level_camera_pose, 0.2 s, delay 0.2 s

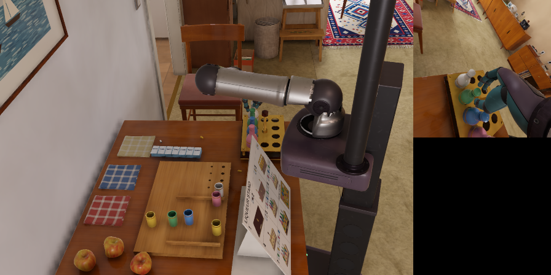R 131 1032 1554, 0 100 0, 78 0 63, 30, tips 15 25 124, 24 70 125, 6 69 125, -10 43 56, -22 41 51. Base. Camera 1200, -4 61 79, 100 7 0
R533758638500600500578500563030t500500500i500500500m500500500r500500500l500500500 B500500500

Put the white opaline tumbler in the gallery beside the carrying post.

R524748618500600500581500558049t500490500i500508500m500510500r500498506l501498506
